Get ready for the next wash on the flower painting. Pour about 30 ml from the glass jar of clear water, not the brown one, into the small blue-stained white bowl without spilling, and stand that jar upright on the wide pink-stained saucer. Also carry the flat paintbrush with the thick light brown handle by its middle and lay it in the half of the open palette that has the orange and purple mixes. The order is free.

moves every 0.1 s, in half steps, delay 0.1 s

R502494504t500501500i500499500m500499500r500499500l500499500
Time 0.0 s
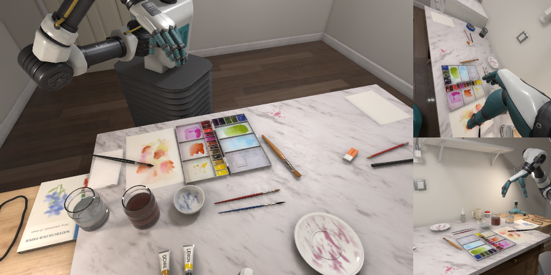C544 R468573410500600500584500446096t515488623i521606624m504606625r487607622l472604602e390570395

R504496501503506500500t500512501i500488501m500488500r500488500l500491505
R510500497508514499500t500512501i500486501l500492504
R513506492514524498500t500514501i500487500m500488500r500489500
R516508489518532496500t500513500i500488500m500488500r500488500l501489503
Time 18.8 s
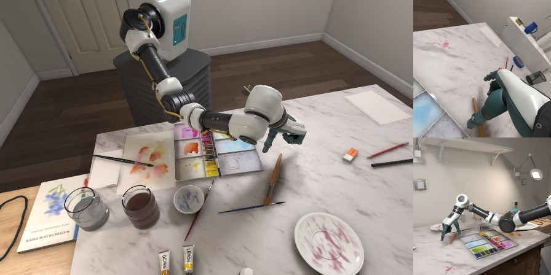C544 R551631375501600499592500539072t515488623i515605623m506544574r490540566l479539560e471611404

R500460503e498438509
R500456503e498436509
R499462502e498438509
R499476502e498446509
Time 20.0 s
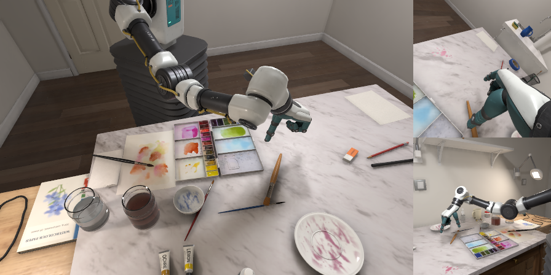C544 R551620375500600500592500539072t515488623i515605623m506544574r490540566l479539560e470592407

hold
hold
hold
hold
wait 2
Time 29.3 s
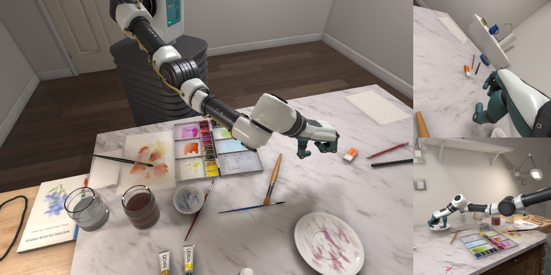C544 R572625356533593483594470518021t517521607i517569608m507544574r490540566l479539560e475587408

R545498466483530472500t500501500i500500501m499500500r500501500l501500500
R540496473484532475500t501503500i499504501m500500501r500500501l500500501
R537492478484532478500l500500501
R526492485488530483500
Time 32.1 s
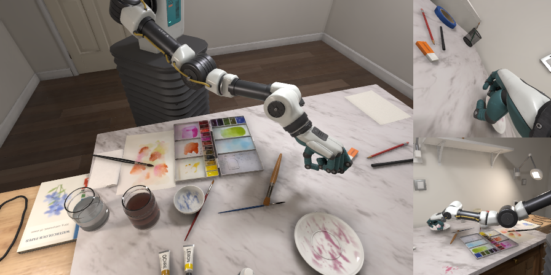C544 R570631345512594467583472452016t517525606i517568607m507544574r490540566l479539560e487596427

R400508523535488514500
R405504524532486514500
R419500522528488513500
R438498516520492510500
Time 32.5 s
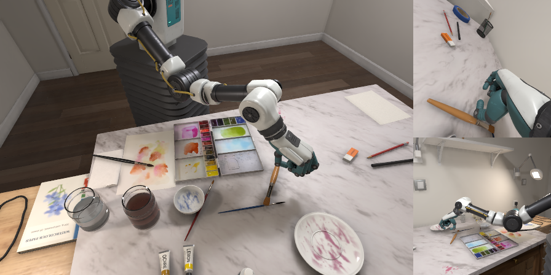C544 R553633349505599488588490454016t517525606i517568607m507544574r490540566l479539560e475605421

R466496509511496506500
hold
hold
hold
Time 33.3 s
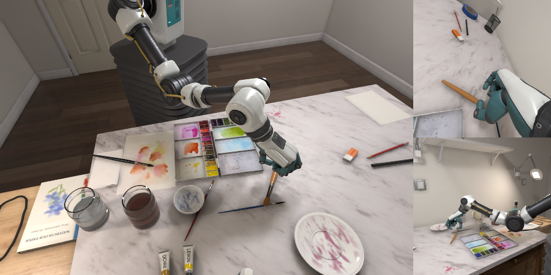C544 R542634352500600500591500458016t517525606i517568607m507544574r490540566l479539560e470606418

R498524499t500501500i500499500m499500500r500500499l501500500
R497532498t500503499i500497499m500500498r500500498l500500499
R496540499t500500501i500499500m500500501r500500501l500500501
R496540499t500502500i500497500m500500499r500500499l500500499
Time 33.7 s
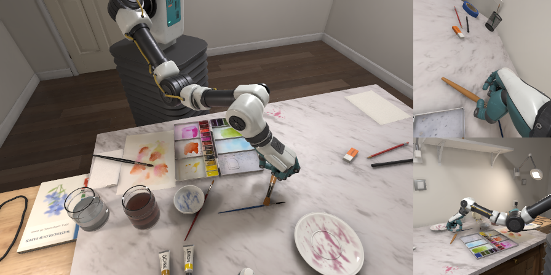C544 R542637351499600500591500458013t517527606i517567607m506543573r490540565l479539559e469607419

R496534499t500499501i500501501m500500502r500500501l500500501
R497528500m500500501
R499518502
R500512503
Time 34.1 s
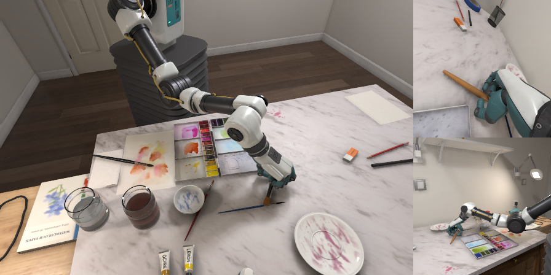C544 R541646351499600500591500458012t517528606i518566608m506543574r490540566l478539559e468608419

hold
hold
Rt500505500i500496501
hold
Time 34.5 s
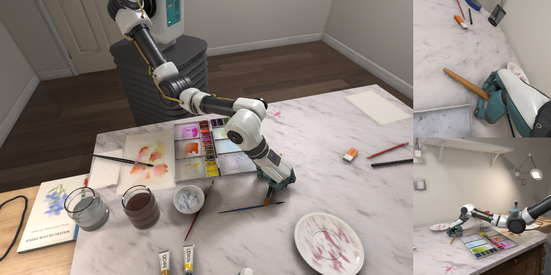C544 R542648351500600500591500458012t517528606i518566607m506543574r490540566l478539560e468608420

Ri500495500
Ri500495500
Rt500501500
Rt500497500i500500501
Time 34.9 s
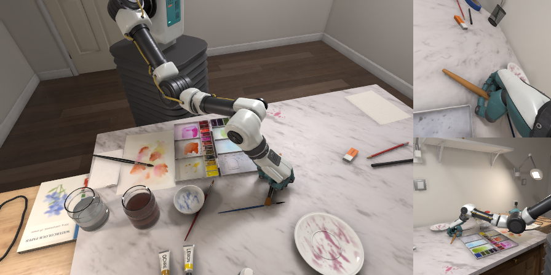C544 R542648351500600500591500458005t517532606i518561607m506543574r490540566l478539560e468608420

Rt500500499i500499499m500500499r500500499l501500499
Rt501503498i501497498m500500497r500500497l501500497
Rt501505498i501495498
Rm500500497r500500497l501500497
Rm500500497r500500497l501501497
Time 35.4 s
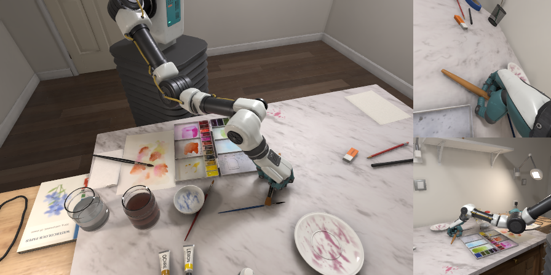C544 R542648351500600500591500458004t518533605i519559606m506543572r490540563l479539557e468608420

Rm500500497r500500497
Rm500500497r500500497l500500498
Rm500500497r500501497l500500498
hold
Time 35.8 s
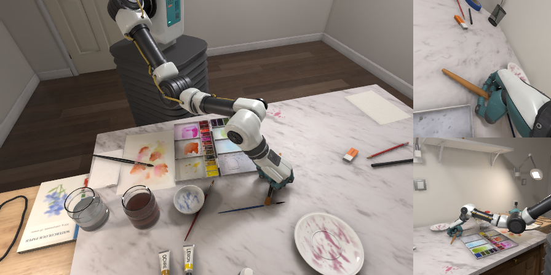C544 R542648351500600500591500458003t518533606i519559607m506543568r490540560l479540554e468608420

R498496503m500500497r500501498l500501498
R498490503
R499484502
R500474503m500501499r499501499l500501499
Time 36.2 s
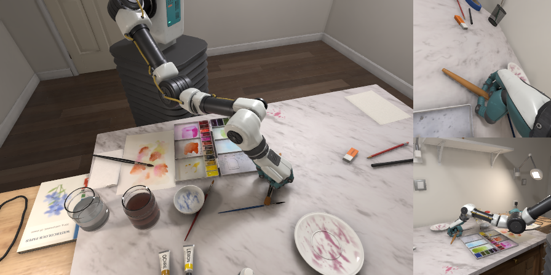C544 R541648351500600500591500458003t518533606i518559607m506543564r491541557l479541552e468609420

R500462503
R495452504
R483446502500498500500i501495498m500501499r500502499
R465448506502492501500
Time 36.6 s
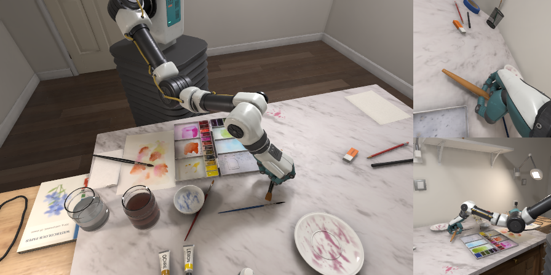C544 R542643351500600500591500458004t518533606i518560607m506544563r490542556l478541551e468608419

R446454512503488502500
R424464518502484504500
R406476525501480506500
R396484532501476508500
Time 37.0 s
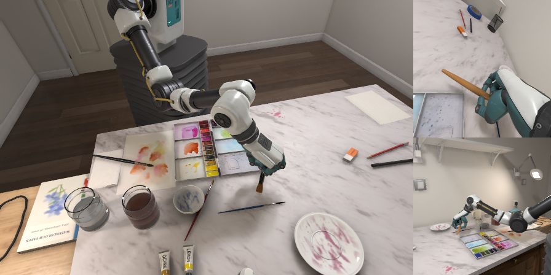C544 R531633352498600500594502465004t518533606i519559607m506545562r490543556l478542551e460610416

R396488539501474508500
R395490546503474510500
R396492549502476511500
R400496553502476514500
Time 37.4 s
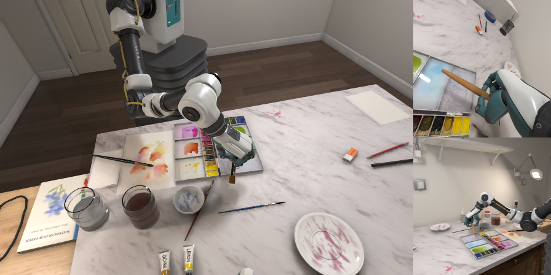C544 R513631358494600499598506479004t518533606i519559607m506545562r490543556l478542551e436613411

R405502556501476516500
R412510561502476517500
R415518564504476518500
R428522559504478518500
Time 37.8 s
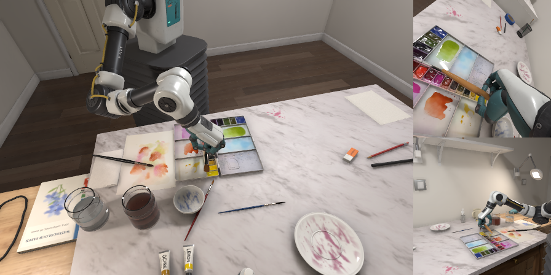C544 R490632370483598497598517498004t518533606i519559607m506545562r490543556l478542551e409606406

R442524551504482515500
R462518537503488510500
R481508518
hold
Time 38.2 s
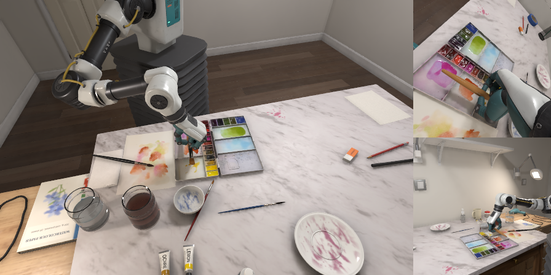C544 R478637380473596496596527511004t518533606i519559607m506545562r490543556l478542551e394593404

hold
hold
R500496503
R500498503
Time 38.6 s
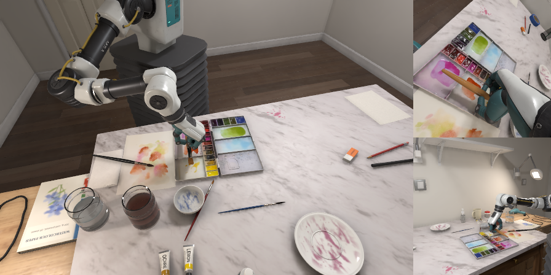C544 R477637380473596496595528511004t518533606i519559607m506545562r490543556l478542551e393592403

R500504503501500498500
R500510503501500496500
R499518504500500493500
R499526504502500491500
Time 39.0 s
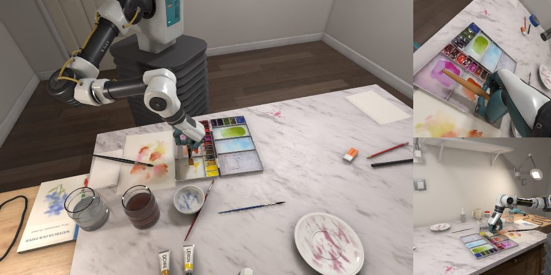C544 R477638380474596497596526511004t518533606i519559607m506545562r490543556l478542551e392591404

R499530504502500491500
R499528502500500493500
R499520502499500494500
R500512503t499502499i500496498
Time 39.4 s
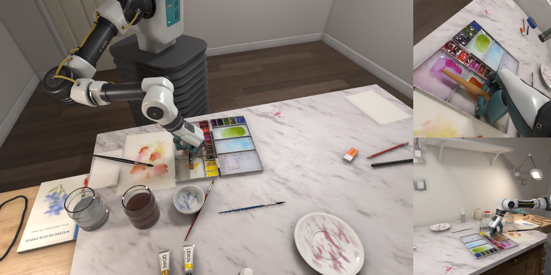C544 R477644381479598498597521512004t518533606i519559607m506545562r490543556l478542551e389591405

R500504503t500501500i500499500
Rt500499500i500501500
Rt500496501i500503500
Rt500494501i500505500
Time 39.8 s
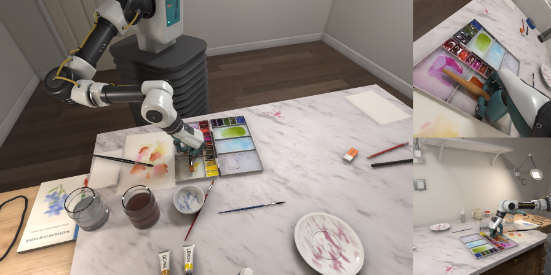C544 R477646381481598497597519511004t518533606i518560607m506545562r490543556l478542551e389591406

Rt500492501i499508500m500499505r500498504l500500503
Rt500496500m500498507l500499503
Ri499505501m500498507r500498506l501498506
Ri499503501m500500506l500499503
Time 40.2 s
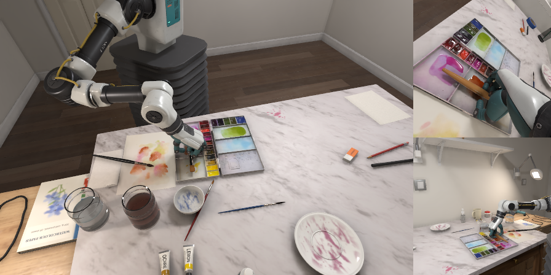C544 R477646381481598498597519511015t518526607i518566607m506544565r490542558l478541552e389592406

Ri499503501m500500505r500500504l500500503
Rr500500502l500500502
Rr500500502
Ri499501501m500501502r500500502
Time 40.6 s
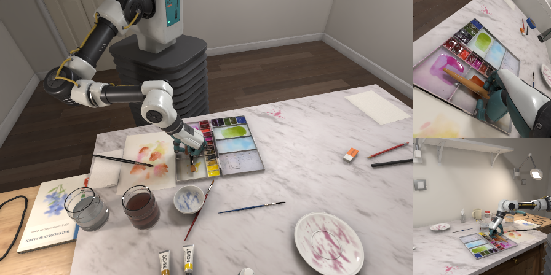C544 R477646381481598497597519511016t518525607i517569607m506543573r490541564l478540557e389591406

Rl501500501
R502496501m500501502r500499501
R502490501500500503500m499501502
R501478498499502504500l500499501
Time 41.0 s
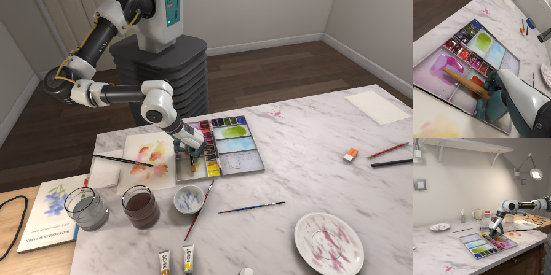C544 R477646381481598497597519511016t518525607i517569608m507543573r490541565l479540559e389591406

R505464494499504504500i500499500
R512454481498508503500t500505500i501494500m500499500
R521450466497514500500m501499499
R531450446496522495500i501494500
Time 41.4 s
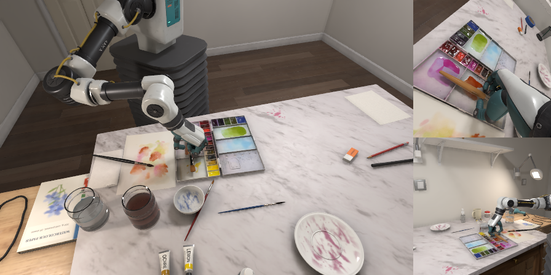C544 R478640379478598497597522509015t518526607i517568608m506544575r490540566l479539560e391590404

R537456428497530488500i500497499
R538466419498534483500
R538478416496536482500t500501500
R536492419496534482500t500499499i501497499l500500499
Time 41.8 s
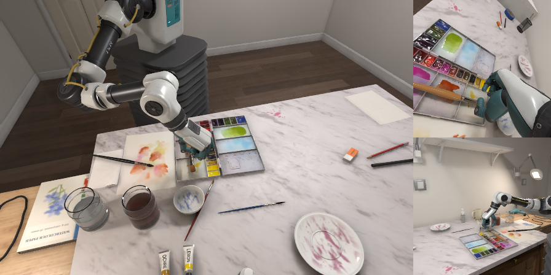C544 R484633367483599499598517493008t518530607i518563608m507543574r490540566l479539560e400596403

R530504423498532483500t500501500i500499500l501500500
R526514429498530486500t500501499i500498499
R520518440497526488500t500501500i500501500
R513516460496518492500
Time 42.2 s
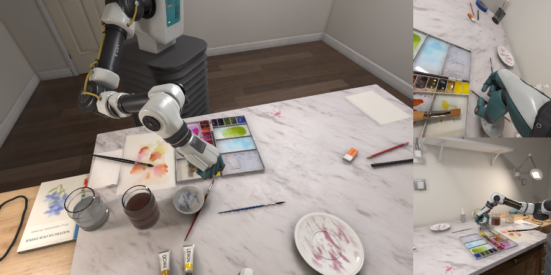C544 R492633349496600501594504467006t518531606i518561607m507543574r490540566l479539560e411603404

Ri500501501
hold
hold
hold
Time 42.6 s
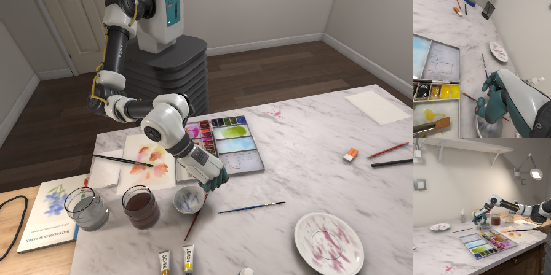C544 R494635344500600500592501460006t518532606i518562608m507543574r490540566l479539560e415606405

R500502500497500500500
R498510499493500502500
R497520498486500505500
R495526496480500507500
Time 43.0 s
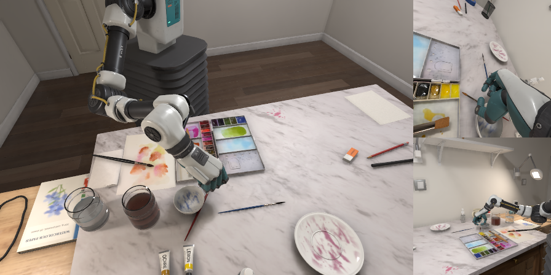C544 R494637343499600498592500460006t518532606i518562608m507543574r490540566l479539560e415606405

R496530495478500509500
R497532498481500508500
R497530498485500506500
R497524500
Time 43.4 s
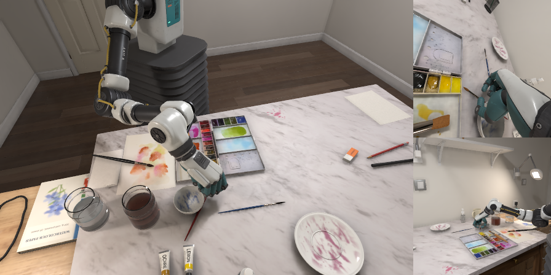C544 R493643341494599485592500460006t518532606i518562608m507543574r490540566l479539560e416612410

R499518502496500502500
R499512502
hold
hold
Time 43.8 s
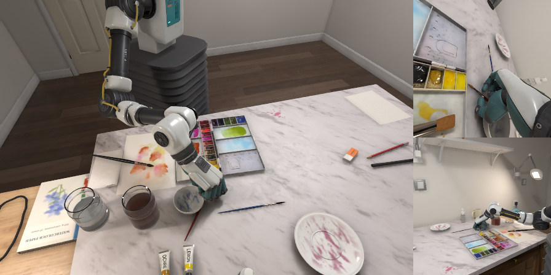C544 R493648341492598481592500460006t518532606i518562607m507543574r490540566l479539560e418614412

hold
Rt500505500i500496501
hold
Ri500496500
Ri501495500
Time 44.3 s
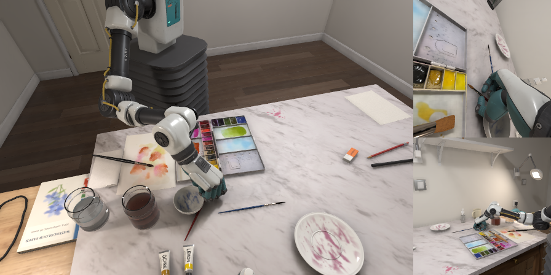C544 R493648341492598481592500460001t518535606i518559608m507543574r490540566l479539560e418614412

Rt500501500
Rt500497500i501496501
Rt500496500i500496500
Rt500501499i500499499l500500499
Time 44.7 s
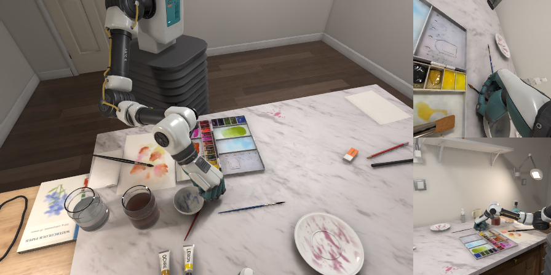C544 R493648341492598481592500460000t518536606i519554607m507543574r490540566l479539560e418614412

Rt500505498i500498498m500500497r500500497l500500498
R498500503i500499499l500500497
Rm500500497r500500497
Rm500500497r500500497l501500497
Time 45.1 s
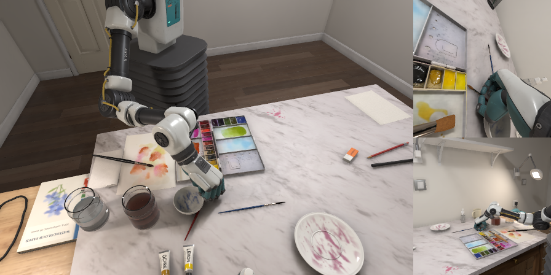C544 R493648341492598481592500460000t518536606i519553606m507543572r490540564l479539558e418615413

Rm500500497r500500497
Rm500500497r500500497l500501498
hold
Rm500500497r500501498l500501498
